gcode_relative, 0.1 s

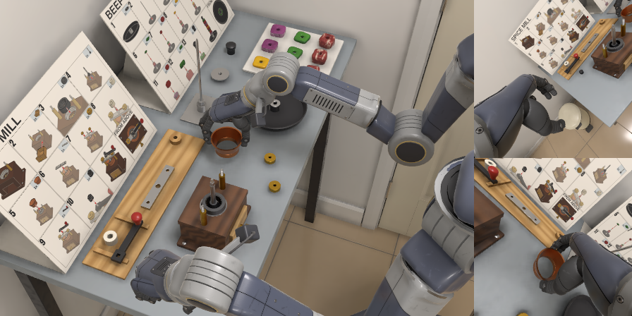R 577 -111 59, 0 1 -100, 98 18 0, 63, tips 15 8 124, 24 86 125, 6 85 125, -10 42 56, -22 42 51. L 474 351 213, 0 0 -100, -94 34 0, 52, tips 15 -13 124, 23 -80 126, 6 -80 125, -10 -40 66, -22 -39 60. Base. Camera 193 744 1127, 25 -59 -77, -93 -38 -1

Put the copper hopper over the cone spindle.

T1 G91 G1 X-2.6 Y9.9 Z17.3 A0.0 B0.0 C0.0 S47.7
